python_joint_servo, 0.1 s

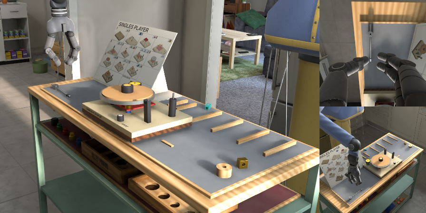R joints 106 52 -125 70 -72 17 -68, 846 -639 145, -1 1 -100, -100 7 1, 21, tips 0 -22 175, 15 22 177, -15 23 177. Torso joints 804. Base. Camera 1501 799 500, -59 -73 -33, -78 62 3
arm.servo_j([1.842, 0.911, -2.189, 1.222, -1.253, 0.295, -1.195])
arm.gripper.move(0.021)
arm.move_thumb(0.000, -0.022, 0.175)
arm.move_index(0.015, 0.022, 0.177)
arm.move_middle(-0.015, 0.023, 0.177)
torso.move(0.804)
base.move(0.000, 0.000, 0.000)

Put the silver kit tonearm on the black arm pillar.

arm.servo_j([1.797, 0.897, -2.207, 1.100, -1.219, 0.320, -1.301])
arm.gripper.move(0.018)
arm.move_thumb(0.000, -0.018, 0.174)
arm.move_index(0.015, 0.018, 0.176)
arm.move_middle(-0.015, 0.019, 0.176)
